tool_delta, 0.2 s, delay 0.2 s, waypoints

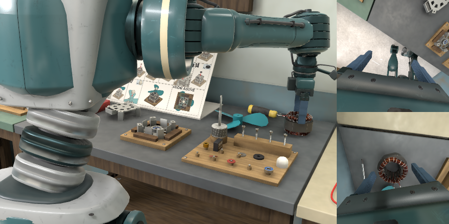R 408 374 1106, 0 100 -1, -20 -1 -98, 98. L -346 190 1048, 0 100 0, 98 0 -19, 110. Base. Camera 435, 0 32 95, 100 -1 0

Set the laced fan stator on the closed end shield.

R499500520500500499500 L500500500 B500500500
